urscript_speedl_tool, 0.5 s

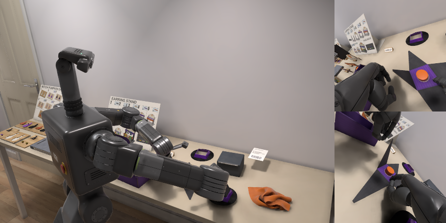R 106 868 1102, -3 99 15, -22 -16 96, 0, tips 33 78 95, 29 108 122, 6 40 64, -10 37 59, -22 38 55. L -47 786 1166, 9 100 2, 16 0 -99, 4, tips 18 -33 106, 19 -61 108, 6 -44 74, -10 -40 66, -22 -39 59. Base. Camera 867, -3 38 93, 100 7 0

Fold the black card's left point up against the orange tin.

speedl(in_tool([0.001, 0.000, 0.000, 0.00, 0.00, 0.00]), a=5) # right
rq_move(255) # right
set_thumb([0.000, 0.000, 0.000]) # right
set_index([0.001, 0.004, 0.000]) # right
set_middle([0.000, 0.000, 0.000]) # right
set_ring([0.000, 0.000, 0.000]) # right
set_little([0.000, 0.000, 0.000]) # right
speedl(in_tool([0.043, -0.041, -0.001, -0.06, 0.19, 0.41]), a=5) # left
rq_move(244) # left
set_thumb([0.000, 0.000, 0.000]) # left
set_index([0.000, 0.000, 0.000]) # left
set_middle([0.000, 0.000, 0.000]) # left
set_ring([0.000, 0.000, 0.000]) # left
set_little([0.000, 0.000, 0.000]) # left
set_base([0.000, 0.000, 0.000])
